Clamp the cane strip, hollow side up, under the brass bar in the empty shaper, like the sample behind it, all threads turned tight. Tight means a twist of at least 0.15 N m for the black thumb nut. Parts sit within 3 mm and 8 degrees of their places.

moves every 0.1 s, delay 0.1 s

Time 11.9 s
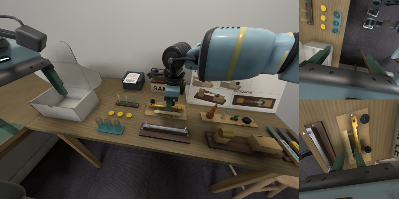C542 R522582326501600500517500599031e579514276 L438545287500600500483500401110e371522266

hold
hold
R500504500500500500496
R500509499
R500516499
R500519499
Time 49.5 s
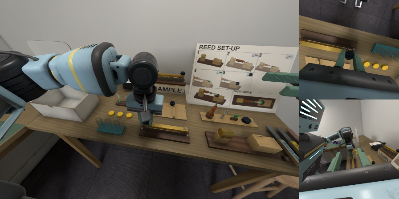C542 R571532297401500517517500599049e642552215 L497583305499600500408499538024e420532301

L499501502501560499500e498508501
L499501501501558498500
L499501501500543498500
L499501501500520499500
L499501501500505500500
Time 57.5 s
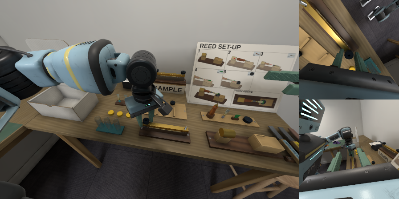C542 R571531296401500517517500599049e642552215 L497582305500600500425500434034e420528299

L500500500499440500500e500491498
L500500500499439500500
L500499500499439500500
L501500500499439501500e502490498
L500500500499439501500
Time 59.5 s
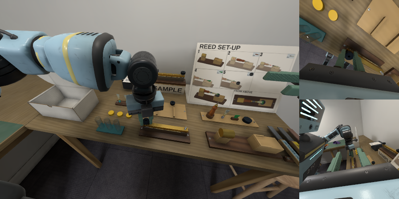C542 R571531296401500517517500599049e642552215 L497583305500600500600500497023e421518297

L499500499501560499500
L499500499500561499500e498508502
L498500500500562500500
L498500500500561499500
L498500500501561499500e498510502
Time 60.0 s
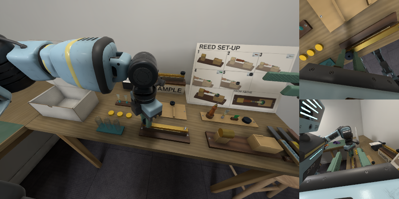C542 R571532296401500517517500599049e642552215 L497583305500600500541500409023e420524299

L498500500501561499500
L497500500501561500500e498506501
L497500501501561500500
L497500501501561500500
L498500501501561500500e498506501
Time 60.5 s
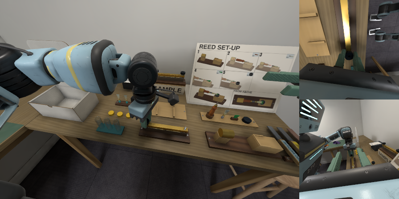C542 R571532296401500517517500599049e642552215 L497583305500600499435499424023e420528300

L498500502501561499500
L498500502501560499500
L498500502502561499500e498507501
L498500502502561498500
L499500502501560499500e496504500
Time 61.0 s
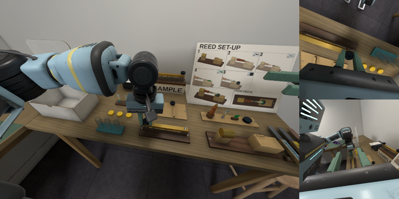C542 R571531296401500517517500599049e642552215 L497581304499600500403499526023e420530300

L499500502501558499500
L499500502501558499500
L499500502501556499500e497504500
L499500502500536499500
L500500501500515499500
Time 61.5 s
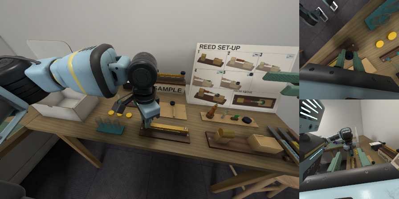C542 R571532296401500517517500599049e642552215 L497583305499600500464500593023e420534301

hold
hold
L500500501500499499517
hold
hold
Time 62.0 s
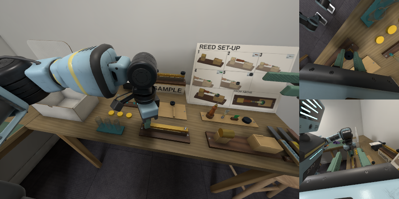C542 R571532296401500517517500599049e642552215 L497583305500600500467500594040e420534301

L500500500
L500499500500499500500
L500495500500495500500
L500490500500489500500
R497503504498502496500 L497483500500478500500
R492508509495504492500 L493478501500468501500
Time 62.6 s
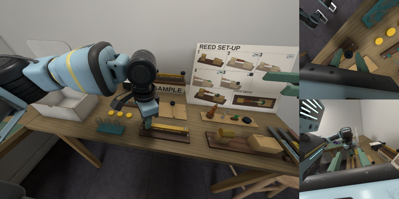C542 R571532297401501517517500599049e642552215 L497580305500600500456500590040e419532300

R485515516490507485500 L484478502499459501500e486484495
R481521521486510478500 L476482503499454500500
R478525525483512474500 L470484503500450500500
R477527526482512472500 L468487503500449500500e471487487
R478527527482513472500 L470488504499448500500e471487486
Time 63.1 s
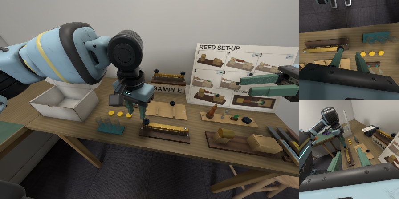C542 R562542307412540527534513593049e639547229 L486570306500600500404500530040e408525295

R480526527483514471500 L472489503499448501500e476489487
R480526526483514472500 L476490503499447501500e480490488
R479529526483513473500 L479493502499448501500e483492489
R477533527484512475500 L482494502500448500500e485494490
R474536529486511477500 L483494502500448501500e486493490
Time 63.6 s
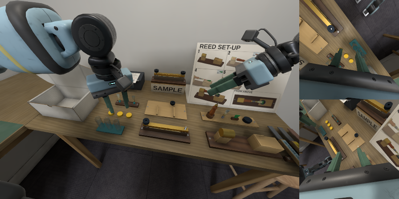C542 R551556320451584523562515577049e623533255 L472564307500600500421500439040e397519289

R472538530487510479500 L484494502499449500500e487491489
R472539529488509481497 L485494502499453500500
R472538528489508482500 L488495501500464500500
R474536527489508483500 L492497500500475501500
R480528521491506487500 L496499500499487500500
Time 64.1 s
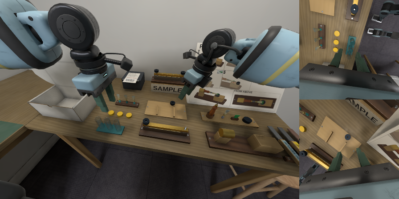C542 R536576336488599507578505562046e590530277 L465562308500600500490500401040e391517284

R486519513494504491500
R493510506 L501499500500500500500
hold
L500500500
R500500500500500500500
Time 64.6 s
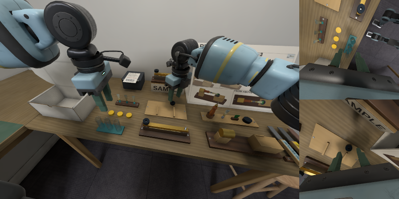C542 R531583341500600500581500558046e579532280 L464561308500600500497500400040e391517284

hold
hold
R499504500500500500495
R499509500
R499515500
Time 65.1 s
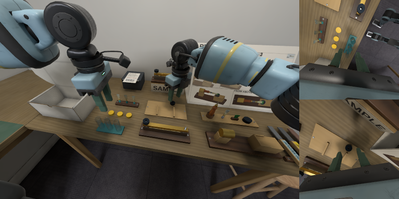C542 R531584341500600500582500558041e579533281 L464562308500600500496500400040e391517284

R500517500
R500517500
R500515500
R500511500
R500507500
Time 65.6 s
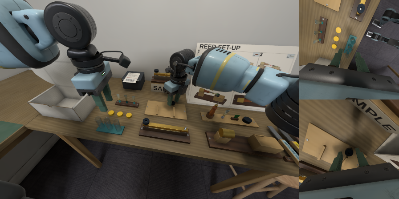C542 R531592341500600500582500558041e579537281 L464562308500600500496500400040e391517284

hold
R500501500
hold
hold
R500500500500500500460
hold
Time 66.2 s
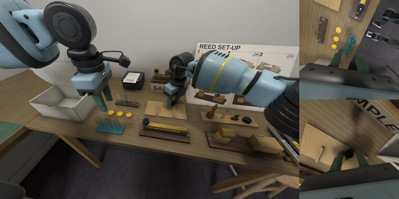C542 R531594341500600500582500558040e579537281 L464562308500600500496500400040e391517284

hold
hold
R500497500
R500491499500499500500
R500480495500495500500
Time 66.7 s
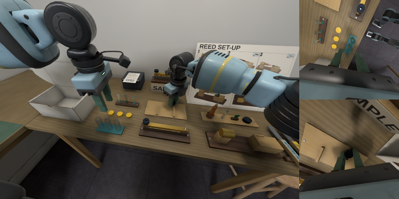C542 R531593341500600500581500558024e579536281 L464562308500600500496500400040e391517284

R500469487500489500500
R501463479500479500500
R502462473500468500500
R503471472500459500500e520483491
R502483474499453500500
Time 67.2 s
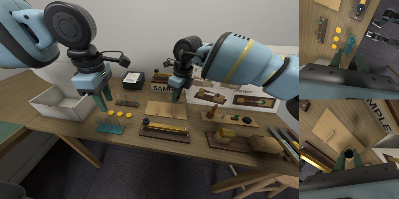C542 R531576331500600501554499584024e588527277 L464562308500600500496500400040e391517284

R502493477499448499500
R501498479500445500500
R501500480500444500500
R502500480500444500500
R502500480500445499500e510502496
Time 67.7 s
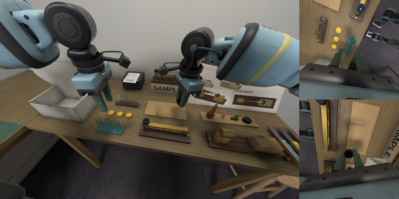C542 R532573319500600501460499592024e595529274 L464562308500600500496500400040e391517284

R502501480500445499500e511503495
R501500480499444500500e509503496
R501500481499445500500
R501501480500445499500
R501500480500445499500
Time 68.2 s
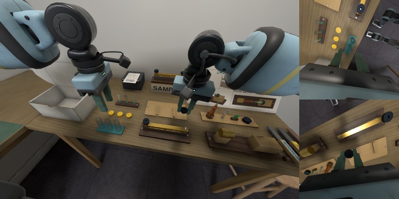C542 R533573309500600500401500514024e600531272 L464562308500600500496500400040e391517284

R502500480500445500500
R501500482500448500500e508504496
R501500485500456500500e505501497
R501500489500469500500
R501500493499482500500
